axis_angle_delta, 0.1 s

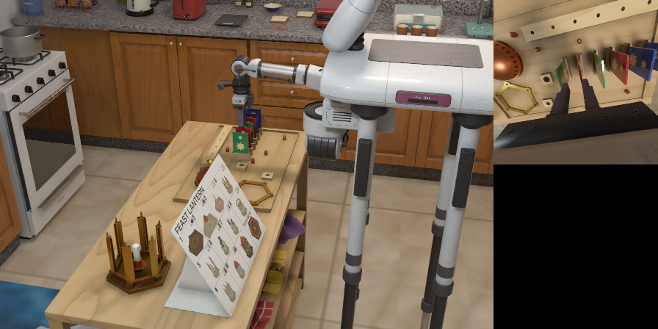R 603 -396 158, 0 1 -100, 3 -100 -1, 24. Base. Camera 53 1685 1181, 22 -84 -49, -97 -24 -2

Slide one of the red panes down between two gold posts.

position: -0.1 -0.9 -0.9; rotation: -0.33 0.01 -0.95 1.2
base: 0.0 0.0 0.0
